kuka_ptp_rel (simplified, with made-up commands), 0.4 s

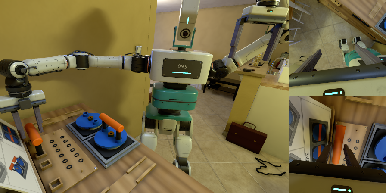R joints 94 78 -94 64 -89 90 -64, 416 -635 900, -1 0 -100, -76 65 0, 46. L joints 156 44 -104 98 142 -115 60, 294 220 1249, 0 0 -100, 0 -100 0, 128. Torso joints 330. Base. Camera 866 -182 1272, -93 0 -37, -3 100 7

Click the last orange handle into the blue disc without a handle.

R: PTP_REL {A1 -1.13, A2 -0.07, A3 -0.31, A4 -0.05, A5 0.41, A6 -1.36, A7 0.01}
